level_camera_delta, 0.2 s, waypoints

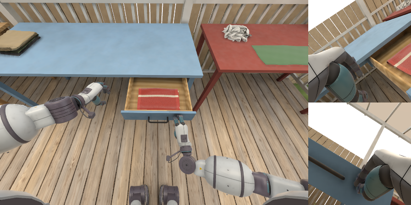R 137 669 295, -6 46 89, -3 -89 46, 0, tips 19 54 150, 30 62 154, 6 61 152. L -286 554 385, 8 94 33, -20 34 -92, 43, tips 22 -26 153, 30 -89 154, 6 -90 154. Base. Head 0 58. Camera 1392, 0 85 53, 100 0 0

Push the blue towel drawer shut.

R501502527503501501500t502507497i501495498m500501500 L500500501500500500501t500500500i500500500m500500501 B500500500 E500500
